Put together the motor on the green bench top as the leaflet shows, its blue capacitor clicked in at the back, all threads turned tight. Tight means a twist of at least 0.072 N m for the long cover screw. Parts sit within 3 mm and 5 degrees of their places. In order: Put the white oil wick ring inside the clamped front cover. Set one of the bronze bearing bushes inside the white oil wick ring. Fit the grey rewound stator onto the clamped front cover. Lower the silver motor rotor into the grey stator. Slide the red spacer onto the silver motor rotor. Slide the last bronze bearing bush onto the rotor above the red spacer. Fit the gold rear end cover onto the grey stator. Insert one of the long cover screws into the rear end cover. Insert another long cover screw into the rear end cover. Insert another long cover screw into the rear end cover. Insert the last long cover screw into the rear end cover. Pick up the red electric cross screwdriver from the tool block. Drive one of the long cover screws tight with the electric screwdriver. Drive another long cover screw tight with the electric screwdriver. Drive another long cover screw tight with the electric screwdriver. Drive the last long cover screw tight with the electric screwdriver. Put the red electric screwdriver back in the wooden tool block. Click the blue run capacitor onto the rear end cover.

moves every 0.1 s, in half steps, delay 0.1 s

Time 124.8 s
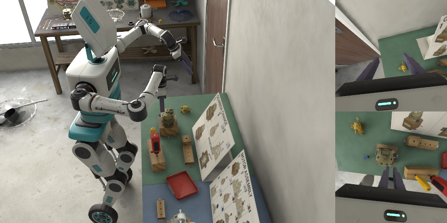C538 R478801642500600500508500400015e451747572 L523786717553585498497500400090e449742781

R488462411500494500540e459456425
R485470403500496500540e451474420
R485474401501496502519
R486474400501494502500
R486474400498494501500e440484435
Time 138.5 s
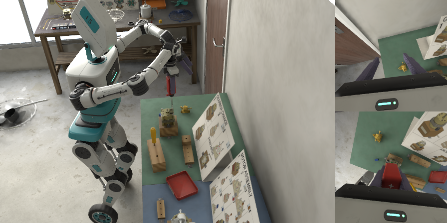C538 R492784661499600499533500406042e454729598 L523786717554584498497500400090e449742781

hold
hold
R500518500
hold
R500518500
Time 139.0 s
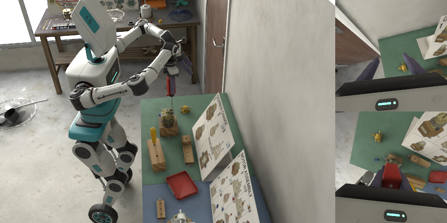C538 R492784661499600499533500406042e454729598 L523786717553584498497500400090e449742781

hold
hold
R500518500
hold
R500518500
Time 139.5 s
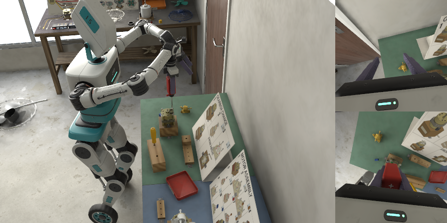C538 R492784661499600499533500406042e454729598 L523786717554584498497500400090e449742781

hold
hold
R500518500
hold
hold
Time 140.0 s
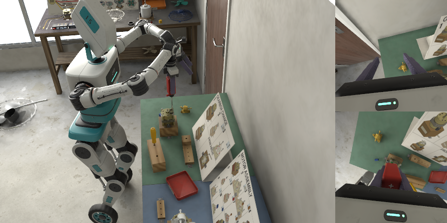C538 R492785661499600499533500406042e454729598 L523786717554584498497500400090e449742781

R500518500
hold
hold
R500518500
hold
